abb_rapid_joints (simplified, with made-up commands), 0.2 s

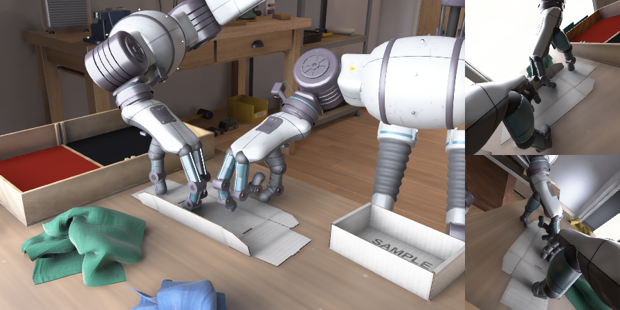R joints 35 58 -18 96 91 -72 -65, 597 -412 22, 1 0 -100, 28 96 0, 62, tips 21 17 153, 30 99 155, 6 100 154. L joints 83 7 -98 101 16 -72 79, 568 -285 12, 12 -6 -99, -88 46 -13, 36, tips 23 -20 140, 23 -97 142, 8 -54 93. Torso joints 483. Camera 1245 -22 401, -85 -37 -38, -40 92 0
T_ROB_R: MoveAbsJ [35.4,57.8,-18.3,95.6,91.5,-71.8,-64.6], v10, fine, tool0;
T_ROB_R: g_MoveTo 61.9;
T_ROB_R: Set_thumb [21.4,17.0,153.3];
T_ROB_R: Set_index [29.6,98.7,154.7];
T_ROB_R: Set_middle [5.7,99.8,153.9];
T_ROB_L: MoveAbsJ [83.5,7.3,-97.9,100.8,15.9,-72.3,78.6], v10, fine, tool0;
T_ROB_L: g_MoveTo 35.5;
T_ROB_L: Set_thumb [22.7,-19.7,140.2];
T_ROB_L: Set_index [23.1,-97.1,141.9];
T_ROB_L: Set_middle [8.1,-54.2,92.6];
Set_torso [483.1];

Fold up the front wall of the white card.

T_ROB_R: MoveAbsJ [35.7,57.2,-19.7,94.9,88.8,-71.1,-64.2], v50, fine, tool0;
T_ROB_R: g_MoveTo 67.2;
T_ROB_R: Set_thumb [21.0,15.1,153.4];
T_ROB_R: Set_index [28.6,105.6,155.6];
T_ROB_R: Set_middle [5.8,99.9,153.9];
T_ROB_L: MoveAbsJ [83.4,7.1,-97.8,99.6,15.5,-71.3,78.3], v30, fine, tool0;
T_ROB_L: g_MoveTo 36.0;
T_ROB_L: Set_thumb [22.8,-19.5,141.1];
T_ROB_L: Set_index [23.5,-97.0,142.0];
T_ROB_L: Set_middle [8.1,-54.8,93.3];
Set_torso [481.8];
